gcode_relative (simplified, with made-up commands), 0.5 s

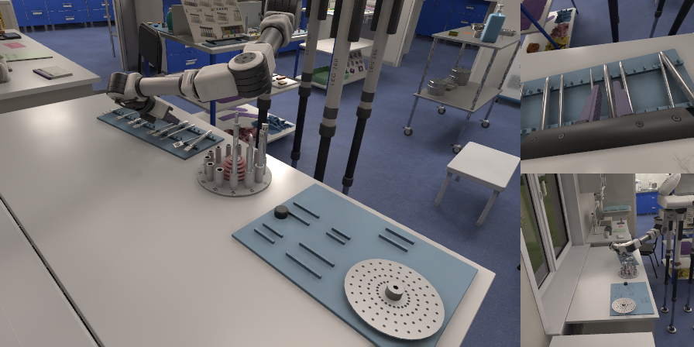R 553 -160 53, -75 -11 -65, -15 99 1, 21. Base. Camera 1138 751 529, -64 -56 -53, -69 72 7

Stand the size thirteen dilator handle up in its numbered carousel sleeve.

G91 G1 X0.0 Y-0.2 Z-21.2
